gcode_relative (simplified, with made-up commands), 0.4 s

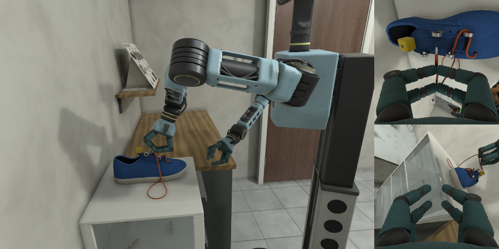R 356 -16 9, 36 88 -31, 63 2 78, 19, tips 19 -18 131, 19 18 131, -19 18 131, -19 -18 131. L 521 210 125, 29 38 -88, -80 -41 -44, 0, tips 19 6 109, 19 -6 109, -19 -6 109, -19 6 109. Base. Camera 112 880 500, 36 -88 -33, -93 -36 -5

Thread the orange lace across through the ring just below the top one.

T2 G91 G1 X10.6 Y-1.4 Z-20.7 A-4.5 B-1.8 C-1.9 S0.2
